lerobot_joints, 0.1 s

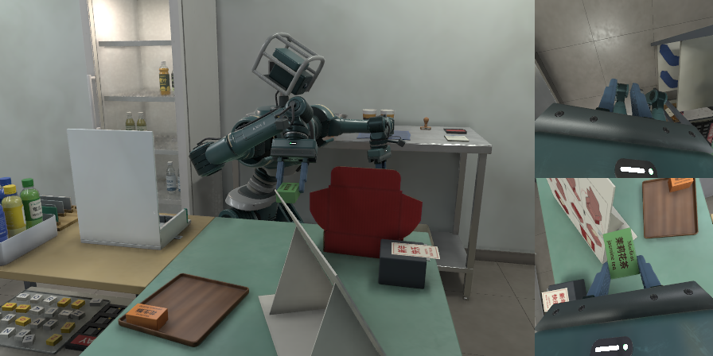R joints 88 79 -59 102 59 -114 77, 420 -544 240, 21 -51 -83, -93 -36 -2, 45. L joints 82 55 -75 132 84 -98 75, 361 187 88, 15 0 -99, 0 -100 0, 25. Torso joints 287. Base. Camera 1017 -1452 559, -57 78 -26, 81 59 -1
{"right_j1.pos": 88.0, "right_j2.pos": 78.9, "right_j3.pos": -59.3, "right_j4.pos": 102.1, "right_j5.pos": 58.8, "right_j6.pos": -114.1, "right_j7.pos": 76.8, "right_grip.pos": 41, "left_j1.pos": 82.4, "left_j2.pos": 54.8, "left_j3.pos": -74.6, "left_j4.pos": 132.2, "left_j5.pos": 84.2, "left_j6.pos": -97.5, "left_j7.pos": 75.5, "left_grip.pos": 23, "t1.pos": 287.5, "forward.pos": 0.0, "left.pos": 0.0, "turn_left.pos": 0.0}

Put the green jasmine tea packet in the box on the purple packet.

{"right_j1.pos": 101.4, "right_j2.pos": 72.2, "right_j3.pos": -72.5, "right_j4.pos": 100.7, "right_j5.pos": 61.2, "right_j6.pos": -115.9, "right_j7.pos": 82.9, "right_grip.pos": 38, "left_j1.pos": 82.6, "left_j2.pos": 54.9, "left_j3.pos": -74.4, "left_j4.pos": 132.1, "left_j5.pos": 84.5, "left_j6.pos": -97.6, "left_j7.pos": 75.4, "left_grip.pos": 23, "t1.pos": 285.8, "forward.pos": 0.0, "left.pos": 0.0, "turn_left.pos": 0.0}
